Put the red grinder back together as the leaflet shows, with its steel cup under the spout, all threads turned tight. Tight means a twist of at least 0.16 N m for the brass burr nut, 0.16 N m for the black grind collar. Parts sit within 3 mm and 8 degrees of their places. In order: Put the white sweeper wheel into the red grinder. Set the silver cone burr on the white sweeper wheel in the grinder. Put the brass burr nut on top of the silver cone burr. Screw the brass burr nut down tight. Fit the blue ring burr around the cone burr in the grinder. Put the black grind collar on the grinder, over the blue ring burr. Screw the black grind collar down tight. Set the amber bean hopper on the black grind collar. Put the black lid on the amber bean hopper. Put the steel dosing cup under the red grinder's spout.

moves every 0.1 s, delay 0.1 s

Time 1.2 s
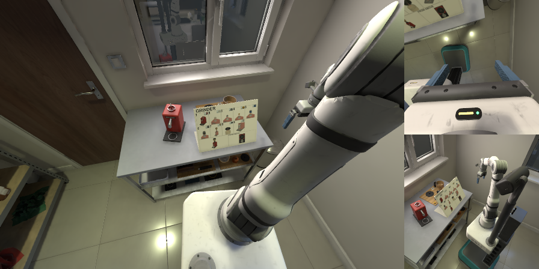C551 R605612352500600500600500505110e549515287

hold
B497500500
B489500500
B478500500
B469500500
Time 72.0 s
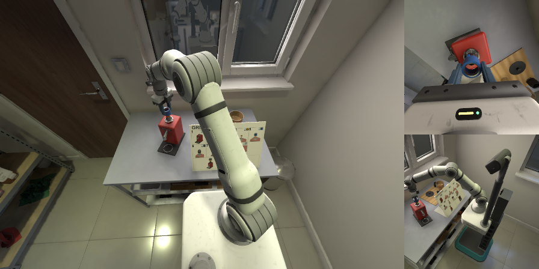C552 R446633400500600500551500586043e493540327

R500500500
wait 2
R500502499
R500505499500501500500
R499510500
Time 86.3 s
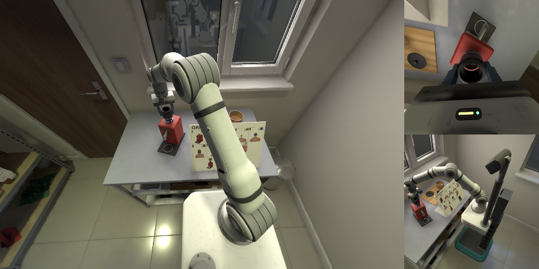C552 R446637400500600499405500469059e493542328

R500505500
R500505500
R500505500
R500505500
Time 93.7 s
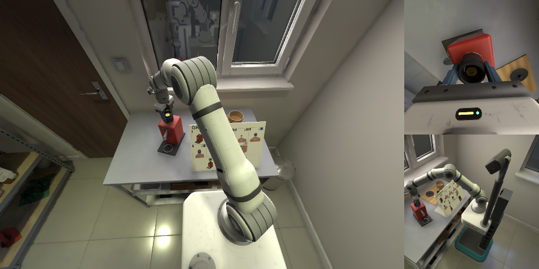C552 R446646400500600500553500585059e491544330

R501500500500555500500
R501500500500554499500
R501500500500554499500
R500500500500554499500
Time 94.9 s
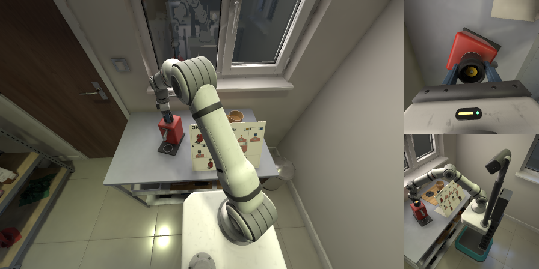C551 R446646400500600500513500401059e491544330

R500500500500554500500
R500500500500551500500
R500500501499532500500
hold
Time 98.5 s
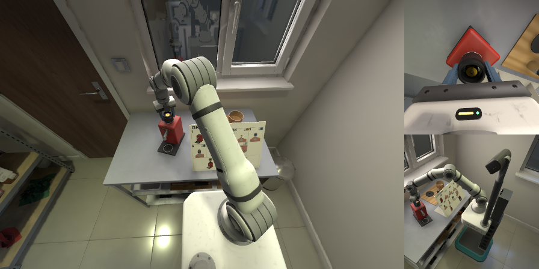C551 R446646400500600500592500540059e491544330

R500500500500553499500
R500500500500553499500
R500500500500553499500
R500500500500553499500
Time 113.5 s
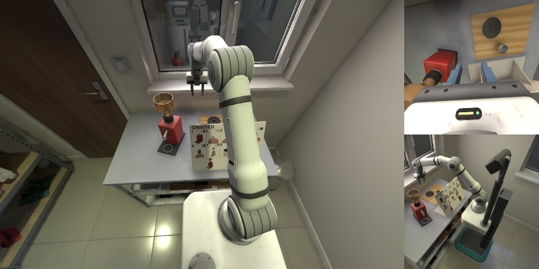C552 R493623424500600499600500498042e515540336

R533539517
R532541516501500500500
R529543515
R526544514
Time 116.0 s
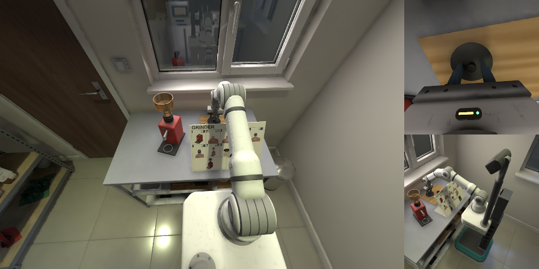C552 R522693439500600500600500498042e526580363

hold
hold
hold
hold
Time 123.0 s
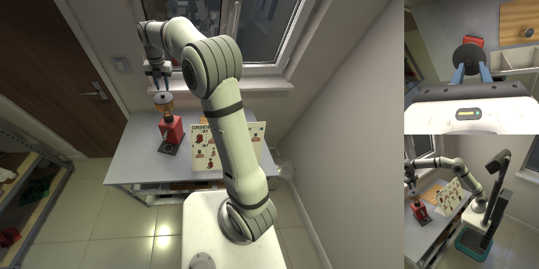C551 R450595402494599511600507499034e501530317

R533493509517497507540
R535498509519496506540
R536503509520495505540
R535506509520496504540
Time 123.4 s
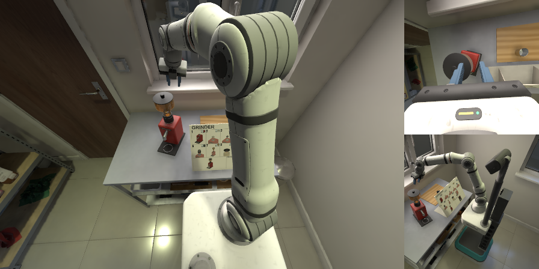C551 R464592405483592535599515507041e514520304

R534509509520496502534
R533510509520497501500
R533511509519497500500
R533513509519498499500
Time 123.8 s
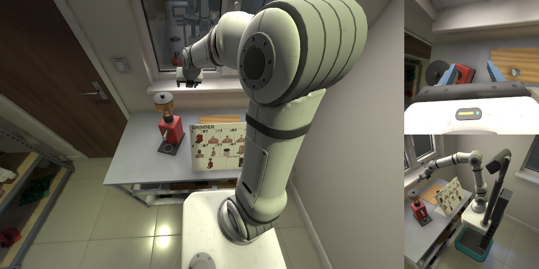C551 R479596409478577560597515517077e522515294

R533515508518499497500
R531516506516499496500
R531518506512500496500
R532520506508505498500
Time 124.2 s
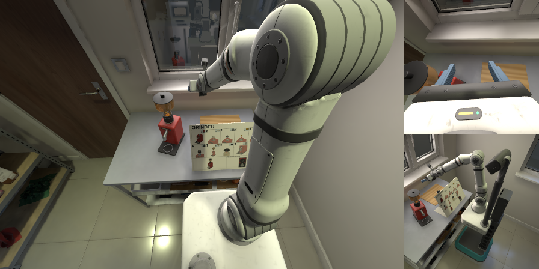C551 R493603412479561576597505523080e526514292

R532521507504513504500
R532523506502521510500
R531525505502527513500
R531527504501531513500
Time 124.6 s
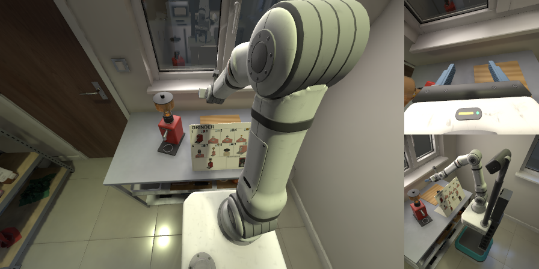C551 R507613414493555583599513500080e526516297

R530528503500532510500
R529529502499533508500
R528531501498535506500
R527532500497536505500
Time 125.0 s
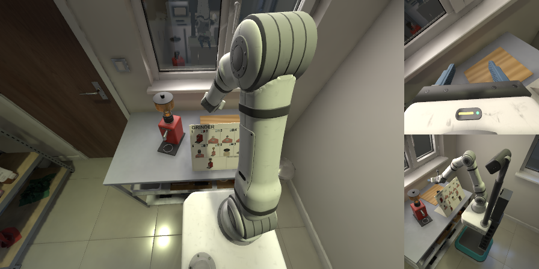C551 R520625415525556579585526454080e522520308

R524533499496536504500
R522534497494536503500
R519536496492530500500
R516536497490522497500
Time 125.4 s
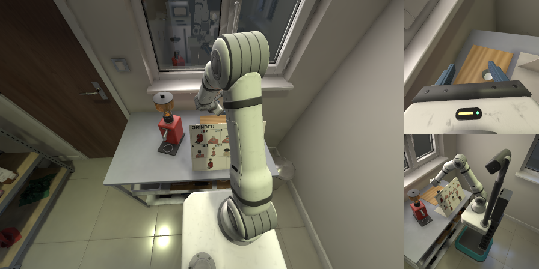C551 R531640414558563552549524416080e515530323

R514535497489513494500
R511535498489506493500
R509536499491502495500
R506537500493501497500
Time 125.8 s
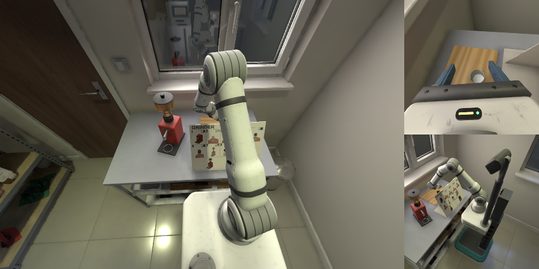C552 R536656413571564530534506406080e511543338

R504536499495500498500
R502533500
R501525500
R500517500
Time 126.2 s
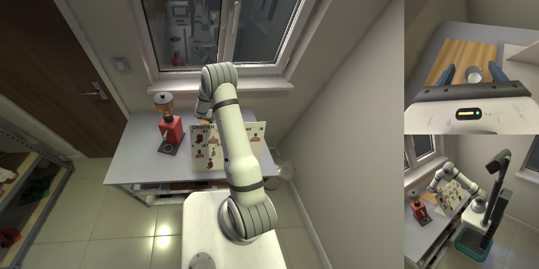C552 R538671413572564526534500406080e509554347

R500509500
R500505500
hold
hold
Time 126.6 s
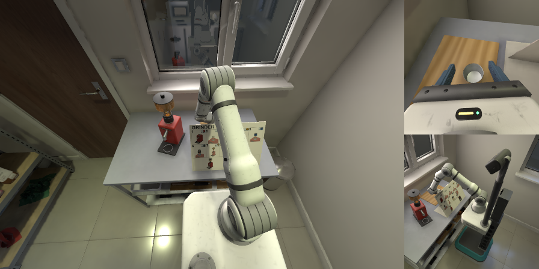C552 R538675413572564527534500406080e509557349

hold
hold
R501504499
R501509498
R501515498
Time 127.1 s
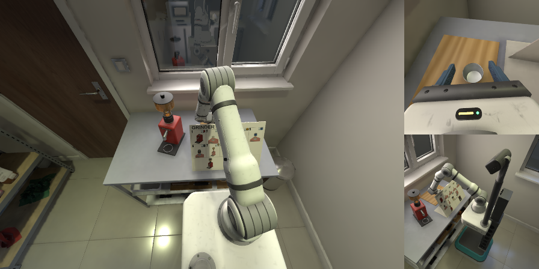C551 R538676413572564527534500406080e509558350

R500520499
R500523500
R500522500
R500514500
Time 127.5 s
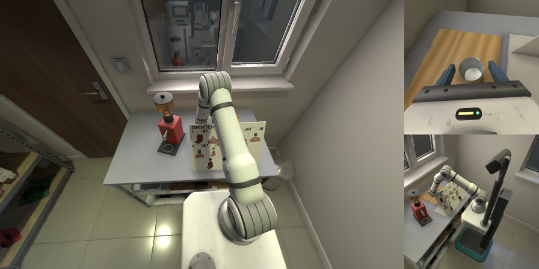C552 R538685412572564527534500406080e508564353

R500506500499500500468
R500502500
R500501499500500500500
hold
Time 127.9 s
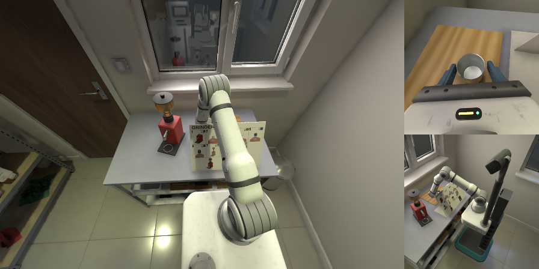C552 R538688412572564526534500406068e507567355

R500500500
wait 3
R500500500500500500493
hold
hold
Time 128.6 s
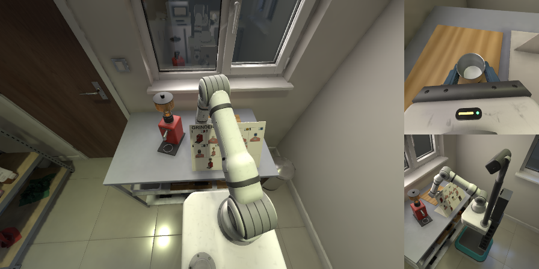C551 R538688412572564526534499406053e507567355

R500488500
R499475499
R497461499
R493453498500498500500
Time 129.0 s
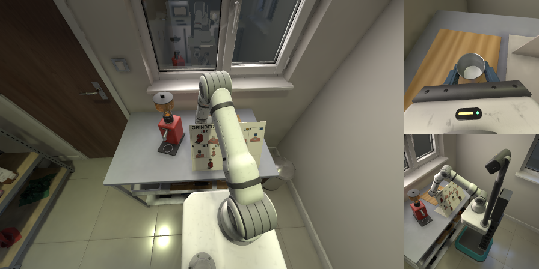C552 R538681412572564526534500406053e508563352

R486450498500497500500
R480451497500495500500
R472456495500493500500
R466460493500492500500
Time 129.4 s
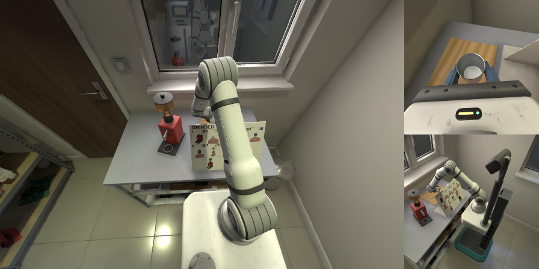C552 R531660411570564531540500408053e508548342

R461464491500491500500
R459468490500489500500
R458471487500487500500
R456472485500486500500
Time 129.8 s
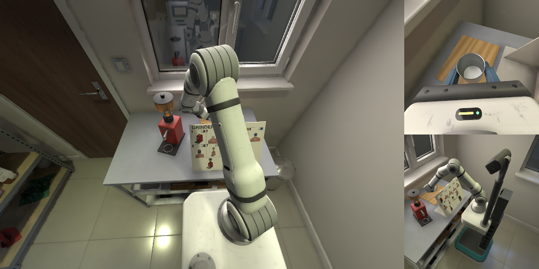C552 R514645408565564541554500416053e503537329

R456473483500486500500
R456476482500485500500
R456479482500484500500
R457482480500483500500
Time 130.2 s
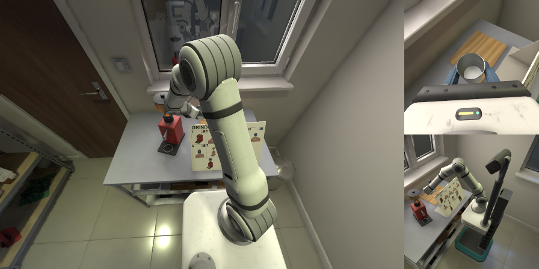C552 R494634400554564554571500430053e500529316

R458487479501483500500
R459494477500484500500
R461506474500484500500
R464517472500484500500
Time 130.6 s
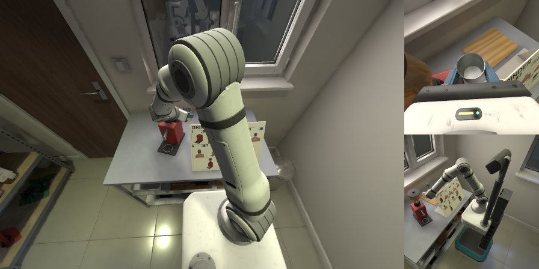C551 R476629391539564566586500450053e498525305

R472530472500486500500
R480539473499489500500
R486545476499492500500
R489548479500493500500
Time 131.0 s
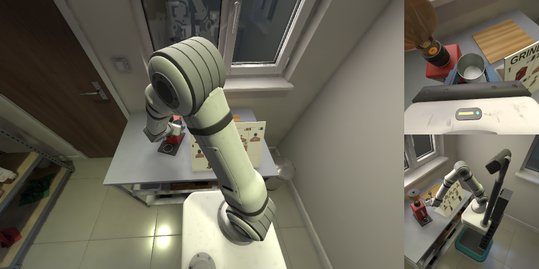C552 R464643379525564573595499467053e491527303

R490550482500494500500
R490550486499494501500
R487548491499495501500
R482543495500496500500
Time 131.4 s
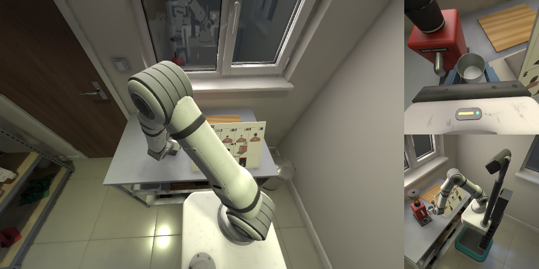C551 R460665372518564574597500476053e477538308

R477535500500496500500
R474526504500497500500
R474516507500497500500
R475510508
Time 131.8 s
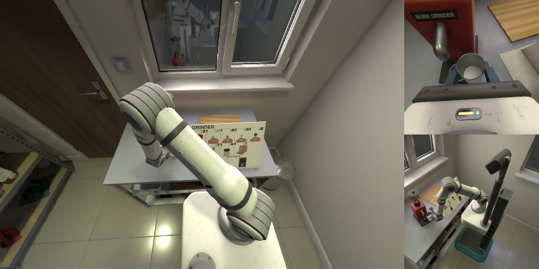C552 R450679373515564575598500481053e465551312

R478506509500498501500
R482505509
R488504509500499500500
R493503507
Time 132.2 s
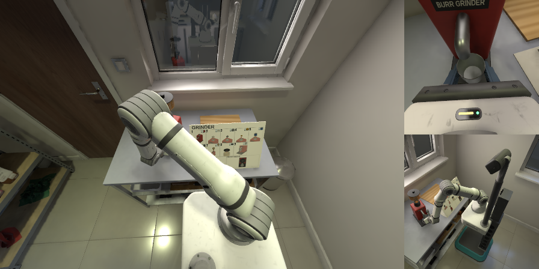C552 R441682377513564576599500483053e462557313

R497502505
R499501502
R499500501
hold
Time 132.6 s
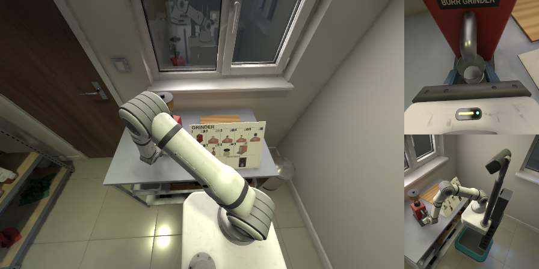C552 R439683378513564576599500484053e461559314

R500500500
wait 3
R500500501
R502501503
R502502504
